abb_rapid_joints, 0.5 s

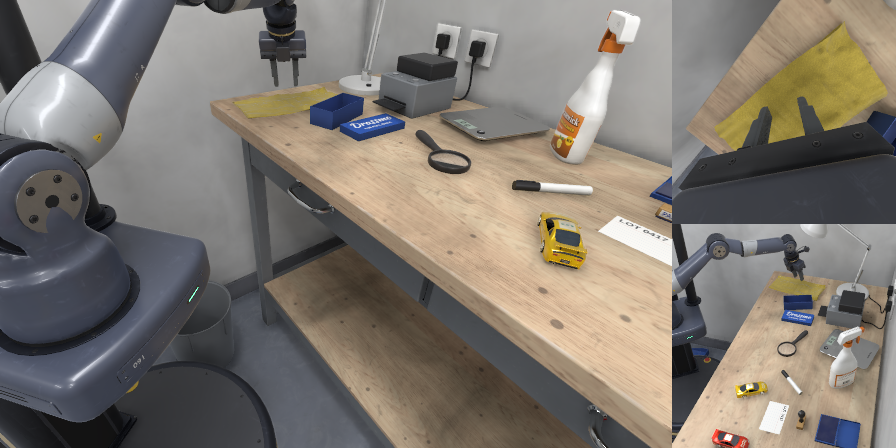R joints -86 62 29 6 72 -27, 94 710 958, -7 29 -95, 93 36 4, 40. Torso joints 460. Camera 466 -232 1224, -18 79 -59, 97 25 4
MoveAbsJ [-85.6,62.4,29.0,5.7,71.8,-26.8], vmax, fine, tool0;
g_MoveTo 40.0;
Set_torso [459.8];

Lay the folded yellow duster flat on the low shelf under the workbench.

MoveAbsJ [-90.6,56.5,39.1,2.2,78.4,-35.7], vmax, fine, tool0;
